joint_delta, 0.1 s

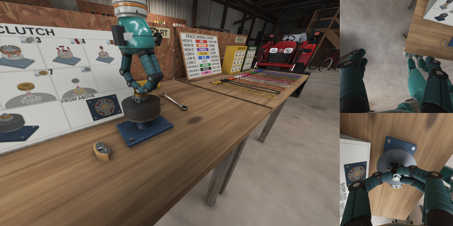R joints 83 69 -67 114 92 -88 -127, 423 -219 115, 0 -1 -100, -98 -18 0, 9, tips 0 -15 130, 12 8 129, -12 14 131. L joints 131 80 -88 77 -64 115 -62, 445 356 426, 0 0 -100, 0 -100 0, 126, tips 0 75 145, 12 -74 147, -12 -74 147. Torso joints 474. Base. Head -46 30. Camera 171 -65 212, 60 -62 -50, -72 -70 0

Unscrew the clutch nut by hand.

R495495508495496494251491t500504498i500500500m500494497 L501500500500500500500500 B500500500
